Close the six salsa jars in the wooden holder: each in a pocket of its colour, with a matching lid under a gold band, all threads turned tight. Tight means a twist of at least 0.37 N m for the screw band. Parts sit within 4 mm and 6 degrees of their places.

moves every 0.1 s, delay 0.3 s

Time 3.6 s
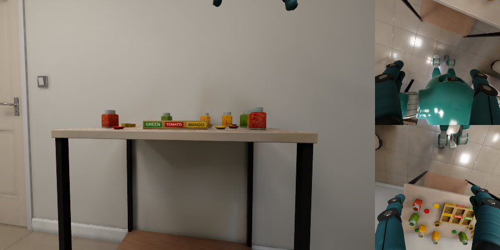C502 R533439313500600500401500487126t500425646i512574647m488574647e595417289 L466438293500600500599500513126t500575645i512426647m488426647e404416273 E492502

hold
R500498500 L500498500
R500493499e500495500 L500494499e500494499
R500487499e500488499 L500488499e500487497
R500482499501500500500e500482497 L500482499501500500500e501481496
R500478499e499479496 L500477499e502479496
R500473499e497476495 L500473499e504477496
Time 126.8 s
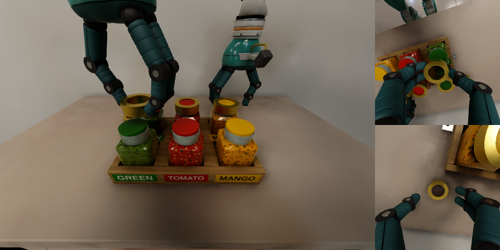C535 R531538332500600500403500478066t500458645i512541646m488541646e587461285 L481518294501600501405501531040t500528645i512471646m488471646e409447283 E500535

R500503500t500505500i500495500m500495500 L499511497
Rt500505500i500495500m500495500 L501510499
Rt500505500i500495500m500495500 L500508500
Rt500505500i500495500m500495500
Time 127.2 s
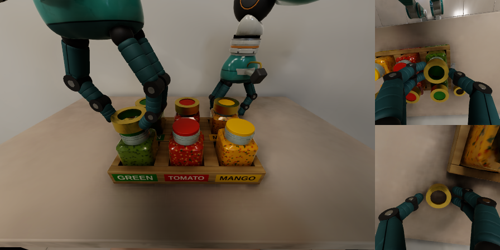C535 R531544332500600500403500478054t500464646i512535646m488535646e587465286 L479522290503600501401503516040t500528645i512471646m488471646e405448281 E500535

Rt500505500i500495500m500495500
Rt500501500i500495500m500501500
Rt500512497i500491498m500491498
Rt500525491i500482495m500481495
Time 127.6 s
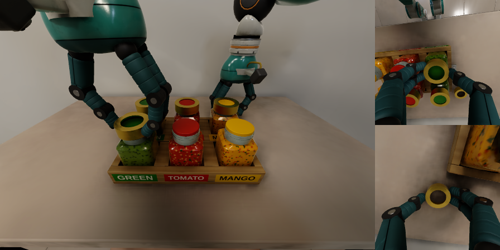C535 R531544332500600500403500478044t500469646i512530647m488530646e587466286 L479524290503600501401503516040t500528645i512471646m488471646e406450282 E500535

Rt500535485i500474491m500473491
hold
Ri500473491m500473491
L499503501500504501500
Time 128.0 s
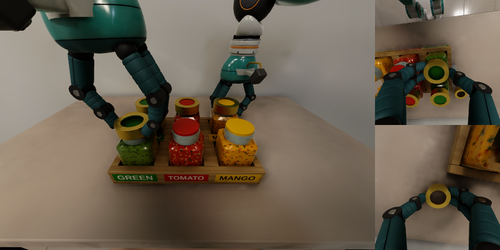C535 R531544332500600500403500478041t500471645i512529646m488529646e587466286 L479524290503600501401503516040t500528644i512471646m488471646e406450282 E500535

L499503501500524501500t500469487i500528490e501500501
L499503501500545500500
L500503501500554500500
L500503501500556500500
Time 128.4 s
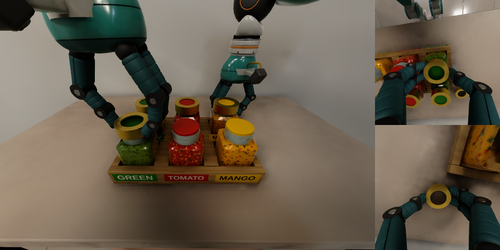C535 R531544332500600500403500478040t500472645i512528646m488529646e587466286 L479524290503600501403502523040t500528644i512471646m488471646e406450282 E500535

L500503501499558500500e503503502
L500503501500558501500
L500503501500558500500
L501503501500557500500
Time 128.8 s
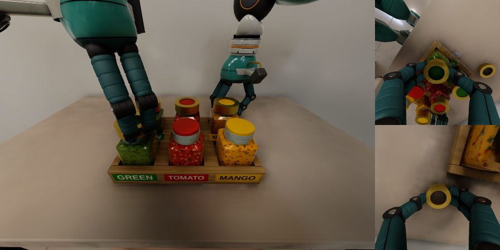C535 R531544332500600500403500478040t500472645i512528646m488529646e587465286 L479524290503600499448502585040t500528645i512471646m488471646e406451282 E500535

L501503501500557500500
L501503500500557500500e505502503
L501503500500557500500
L501503499500557500500
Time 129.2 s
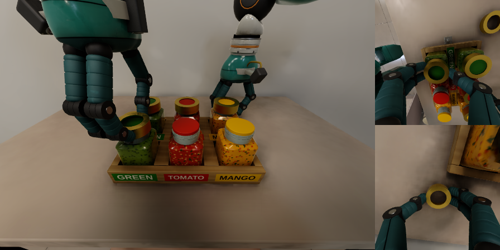C535 R531544332500600500403500478040t500472645i512528646m488529646e587465286 L480524291501600498531502595040t500528645i512471646m488471646e407452283 E500535

L500503499500557500500
L500503499500558501500
L500503499500558501500e503501501
L500503499499557500500
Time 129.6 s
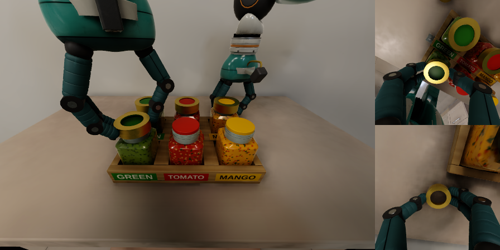C535 R531544332500600500403500478040t500472645i512528646m488529646e587465286 L480524291499600498591502541040t500528645i512471646m488471646e408453284 E500535

L500503499499557500500
L500503499499558500500
L500503499500557500500e499501500
L500503499500557500500
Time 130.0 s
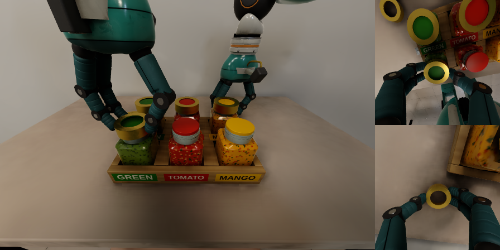C535 R531544332500600500403500478040t500472645i512528646m488529646e587465286 L480524290497600500591503458040t500528645i512471646m488471646e409454284 E500535

L499503499500557500500
L499503499499558500500
L499503500499557500500e496501498
L499504500500557500500
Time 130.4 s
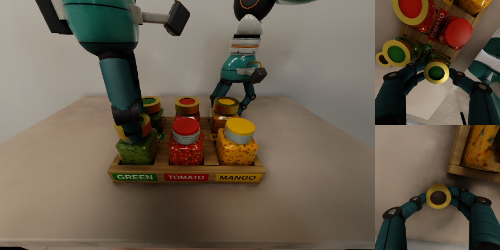C535 R531544332500600500403500478040t500472645i512528646m488529646e587465286 L480524290498600502529503404040t500528645i512471646m488471646e409455284 E500535

L499504500500558500500
L499503500499558500500
L499503500499557500500
L499504500500553500500e497501499
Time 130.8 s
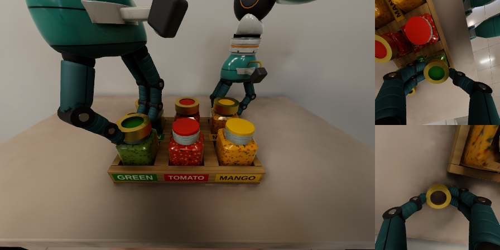C535 R531544332500600500403500478040t500472645i512528646m488529646e587465286 L480525290500600503447503415040t500528645i512472646m488471646e407455283 E500535

L499503500500534500500
hold
L500503500499503500500
hold
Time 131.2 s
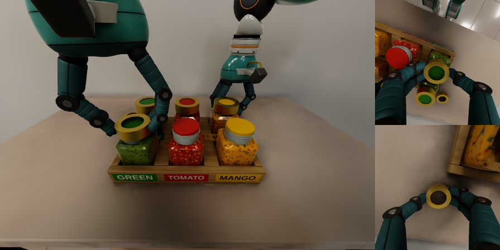C535 R531544332500600500403500478040t500472645i512528646m488529646e587465286 L479525290502600503403503477040t500528645i512472646m488471646e405456283 E500535

hold
L500500500500500500500
hold
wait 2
L500502500t500473490i500524492m500525491
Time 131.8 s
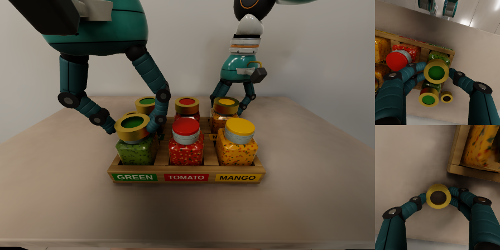C535 R531544332500600500403500478040t500472645i512528646m488529646e587465286 L479524290502600502402503482040t500528645i512471646m488471646e405456283 E500535

L500503500t500488497i500510498m500511498
Lt500501500i500499500m500499500
Lt500502500i500498500m500498500
L500503500500498501500t500502500i500497500m500497500
L500502500500493501500t500503500i500497500m500496500
L500499500500474500500t500505500i500496500m500496500
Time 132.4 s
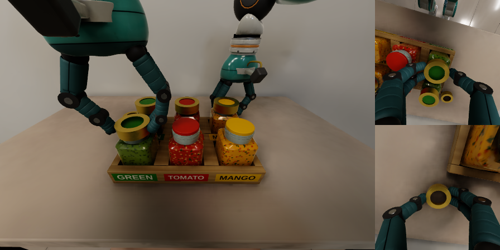C535 R531544332500600500403500478040t500472645i512528646m488529646e587465286 L479525290502600502402503482043t500530645i512470646m488470646e405456283 E500535

L501498500500455500500
L501498500500446500500m500499500
L501499501500444500500e503496501
L501499501500444500500t500501500
